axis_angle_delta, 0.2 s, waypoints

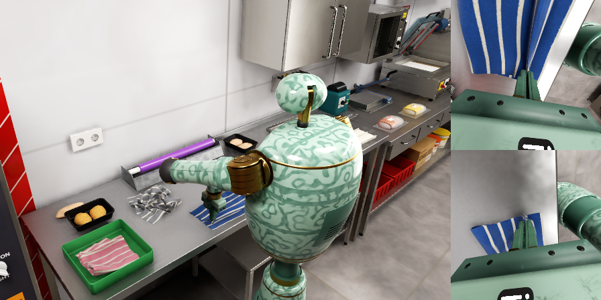R 374 -241 33, 5 0 -100, -100 -1 -5, 2. L 373 74 36, 5 0 -100, -100 -2 -5, 2. Base. Camera -638 923 1105, 65 -59 -48, -66 -75 3

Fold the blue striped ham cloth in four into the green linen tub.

right position: -0.2 0.0 -0.9; rotation: -0.26 0.96 0.01 0.7; gripper: 0.0
left position: -0.2 0.0 -1.0; rotation: -0.07 1.00 0.02 0.7; gripper: 0.0
base: 0.0 0.0 0.0
